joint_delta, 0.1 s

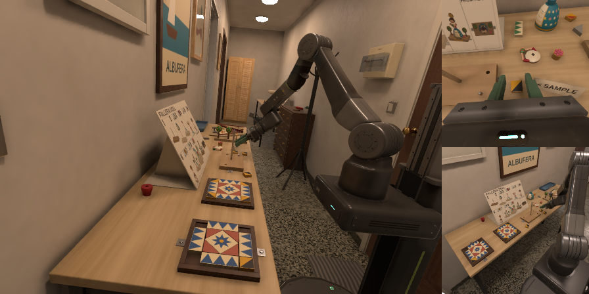R joints 59 53 80 75 42 64, 474 -445 62, 77 -3 -63, -3 -100 1, 39. Torso joints 509. Camera 560 724 389, 0 -96 -29, -100 -3 9

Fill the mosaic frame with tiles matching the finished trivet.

R500520491507495493500
